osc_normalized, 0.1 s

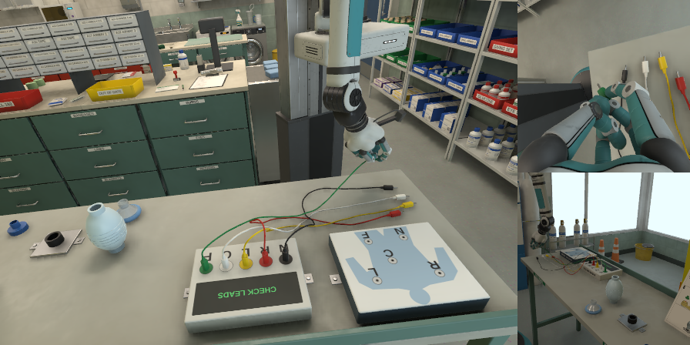R 389 -84 944, -4 55 -84, 9 -83 -55, 23, tips 0 32 91, 14 -1 144, -3 -11 125, 8 -14 107, -9 0 142. Base. Camera 933 -630 1381, -79 27 -54, 38 92 -10

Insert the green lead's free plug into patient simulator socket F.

[0.038, -0.033, 0.137, -0.106, -0.016, -0.037, 0.63, 0.000, 0.000, 0.000, 0.000, 0.000, 0.000, 0.000, 0.000, 0.000, 0.000, 0.000, 0.000, 0.000, 0.000, 0.000, 0.000, 0.000, 0.000]
